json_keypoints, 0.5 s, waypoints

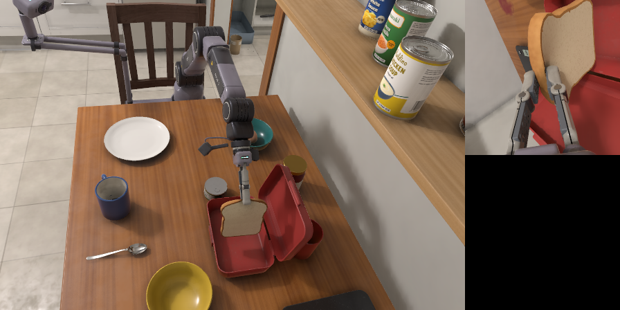R 681 18 163, 77 -4 -64, -64 4 -77, 9. Camera 1109 -189 779, -65 25 -72, 24 96 11
{"arm": {"points": [588.5, 22.9, 239.2, 690.1, 17.7, 173.9, 671.6, 18.8, 151.5]}}

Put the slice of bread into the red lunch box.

{"arm": {"points": [610.9, 21.8, 190.9, 712.3, 16.6, 125.2, 693.5, 17.7, 102.7]}}
